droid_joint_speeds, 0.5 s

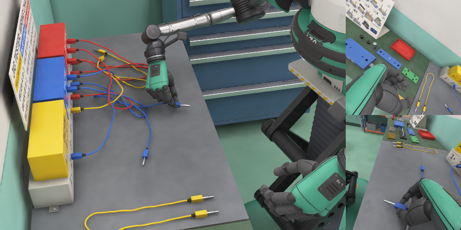R joints -8 46 9 97 89 -84 -49, 335 -328 36, -33 22 -92, 60 80 -2, 1, tips 15 36 124, 16 59 125, 7 44 64, -9 41 57, -21 41 51. L joints 53 112 -52 127 119 -35 63, 422 304 318, 14 -81 -57, -81 -42 40, 25, tips 15 -26 124, 21 -67 126, 4 -67 125, -12 -68 122, -27 -69 109. Torso joints 272. Base. Camera 804 769 939, -30 -72 -62, -91 41 -3

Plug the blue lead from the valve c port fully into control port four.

[-0.35, -0.24, 0.31, 0.58, -0.53, 0.56, 1.22, 1.00, 0.000, 0.000, 0.000, 0.000, 0.000, 0.000, 0.000, 0.001, -0.003, -0.001, 0.005, -0.003, -0.001, 0.002, -0.001, 0.00, 0.00, 0.00, 0.00, 0.00, 0.00, 0.00, 0.73, 0.000, 0.000, 0.000, 0.000, 0.000, 0.000, 0.000, 0.000, 0.000, 0.000, 0.000, 0.000, 0.000, 0.000, 0.000, 0.000, 0.000, 0.000, 0.000]
